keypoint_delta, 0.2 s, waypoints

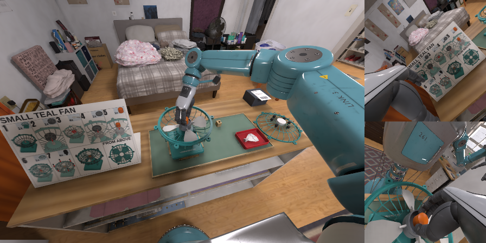R 13 358 365, 1 100 0, -53 1 -85, 20, tips 15 30 124, 25 64 126, 6 65 125. L -467 231 25, 0 100 0, 25 0 -97, 96, tips 15 12 123, 21 -106 124, 4 -106 125. Base. Head -14 46. Camera 548, 0 72 70, 100 0 0

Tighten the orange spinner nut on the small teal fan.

R502499500498500478496500521t502517495i498489497m500491497 L500500500500500500500501500 B500500500
